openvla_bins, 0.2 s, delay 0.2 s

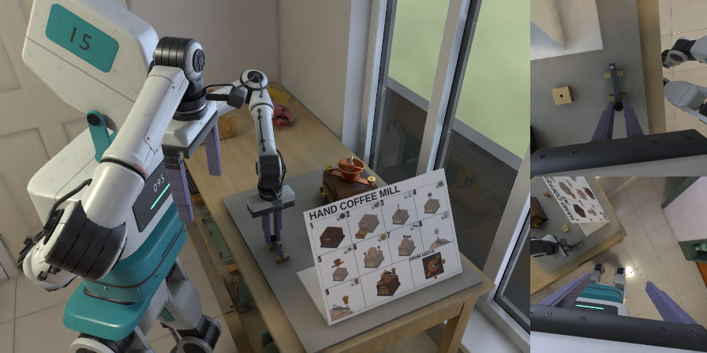R -119 27 840, 4 80 60, -28 58 -76, 128. L 22 184 1354, 4 80 59, -92 26 -29, 20. Base. Camera 1001, -4 -80 -60

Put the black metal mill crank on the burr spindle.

128 128 128 128 128 128 255 131 110 119 128 128 128 27 128 128 128
